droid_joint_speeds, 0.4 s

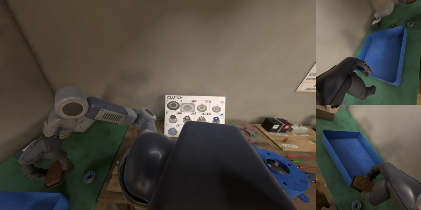R joints 66 82 -49 117 93 -94 13, 397 -212 242, 0 0 -100, 82 57 0, 33, tips 15 22 124, 24 70 126, 6 70 126, -10 44 56, -22 42 51. L joints 64 78 -45 117 90 -99 12, 399 217 242, 0 0 -100, -82 57 0, 31, tips 15 -23 125, 24 -69 125, 7 -70 126, -10 -40 66, -22 -39 59. Torso joints 496. Base. Head -80 30. Camera 50 -89 582, 15 -85 -50, -98 -17 0

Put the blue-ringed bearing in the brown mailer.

[-0.01, 0.00, 0.00, 0.00, 0.00, 0.00, 0.00, 0.82, 0.000, 0.000, 0.000, 0.000, 0.000, 0.000, 0.000, 0.000, 0.000, 0.000, 0.000, 0.000, 0.000, 0.000, 0.000, 0.00, 0.00, 0.00, 0.00, 0.00, 0.00, -0.01, 0.68, 0.000, 0.000, 0.000, 0.000, 0.000, 0.000, 0.000, 0.000, 0.000, 0.000, 0.000, 0.000, 0.000, 0.000, 0.000, 0.000, -0.034, -0.005, -0.566, 0.00, 0.00]
